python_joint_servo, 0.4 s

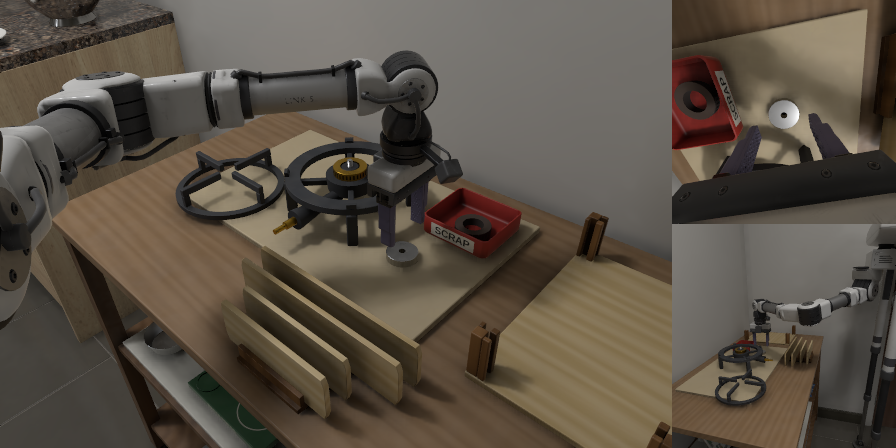R joints -54 78 91 93 -78 -90 -132, 773 60 834, -1 0 -100, -100 -4 1, 64. Torso joints 663. Base. Camera 242 -353 1329, 56 59 -59, 70 -71 -5
arm.servo_j([-0.940, 1.354, 1.586, 1.632, -1.357, -1.574, -2.307])
arm.gripper.move(0.064)
torso.move(0.663)
base.move(0.000, 0.000, 0.000)

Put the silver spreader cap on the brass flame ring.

arm.servo_j([-0.942, 1.344, 1.605, 1.623, -1.345, -1.553, -2.300])
